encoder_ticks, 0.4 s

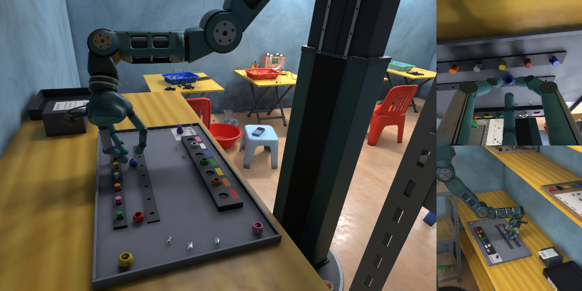R joints 19 32 57 34 -83 122, 517 -84 51, -26 8 -96, -73 -67 14, 28, tips 0 -23 153, 19 11 152, -19 11 152. Torso joints 744. Base. Camera 671 536 394, -50 -74 -46, -84 54 5
2260,2408,2693,2435,1103,3433,28,0,-23,153,19,11,152,-19,11,152,744,0,0,2048

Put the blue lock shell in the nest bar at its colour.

2260,2401,2701,2435,1103,3434,28,0,-22,152,20,11,152,-19,12,152,745,0,0,2048
